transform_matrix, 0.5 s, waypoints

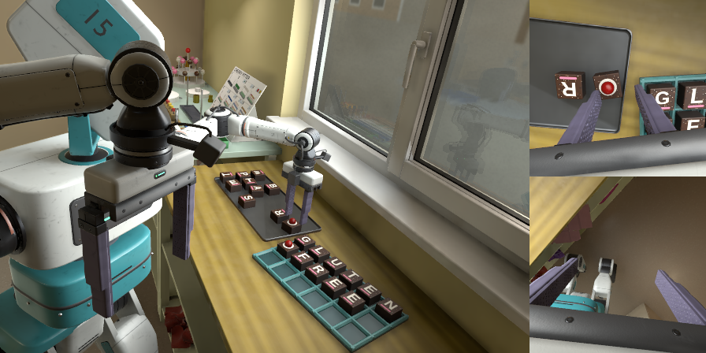R 401 -183 369, 0 0 -100, 0 -100 0, 128. L 302 575 70, 1 0 -100, 94 -34 0, 56. Base. Camera 717 -503 726, -41 81 -42, 87 49 10
right matrix: 1.000 -0.001 -0.001 0.401 -0.001 -1.000 0.001 -0.183 -0.001 -0.001 -1.000 0.369; gripper: 0.128
left matrix: 0.337 0.941 0.005 0.302 0.941 -0.337 0.003 0.575 0.005 0.004 -1.000 0.070; gripper: 0.056
base: 0.000 0.000 0.000

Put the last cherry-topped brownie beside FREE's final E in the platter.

right matrix: 1.000 -0.001 0.000 0.400 -0.001 -1.000 0.001 -0.184 0.000 -0.001 -1.000 0.369
left matrix: 0.336 0.942 0.004 0.288 0.942 -0.336 0.005 0.587 0.006 0.003 -1.000 0.056
